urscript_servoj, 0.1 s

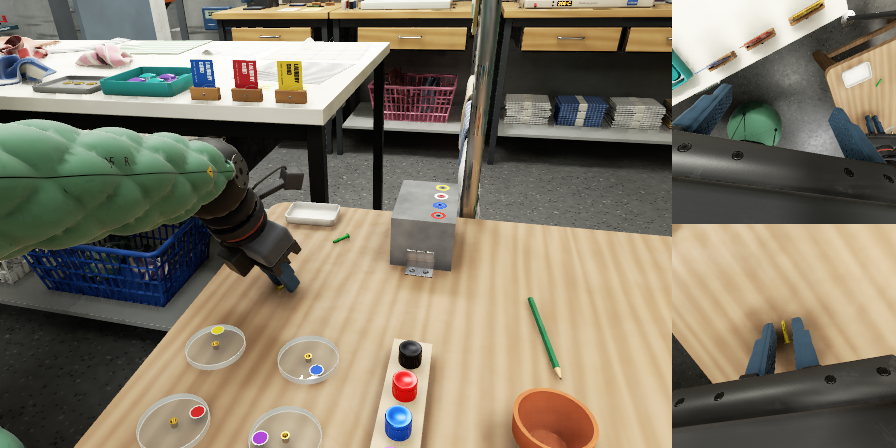R joints 87 78 -110 113 64 -45 33, 702 -498 15, 44 10 -89, 22 -98 0, 19. L joints 98 14 -85 76 95 -98 63, 865 -96 355, 0 0 -100, 0 -100 0, 110. Torso joints 588. Camera 444 -994 407, 51 71 -49, 81 -59 -3
servoj([1.5147, 1.3685, -1.9279, 1.9797, 1.1148, -0.7851, 0.5773]) # right
rq_move(211) # right
servoj([1.7080, 0.2366, -1.4817, 1.3288, 1.6660, -1.7143, 1.1059]) # left
rq_move(0) # left
set_torso([0.588])

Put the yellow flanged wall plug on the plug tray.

rq_move(246) # right
